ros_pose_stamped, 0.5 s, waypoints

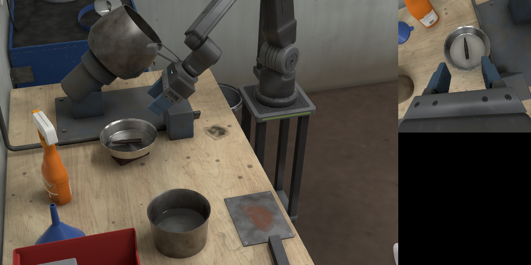R 398 181 1070, 71 -10 -70, -14 -99 0, 60. Camera 576 1381 1835, -19 -79 -58, -97 24 -1
pose: {position: {x: 0.3976, y: 0.1814, z: 1.0697}, orientation: {x: 0.919, y: -0.066, z: 0.388, w: 0.027}}
gripper: {position: 0.0603}

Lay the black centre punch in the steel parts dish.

finished: true
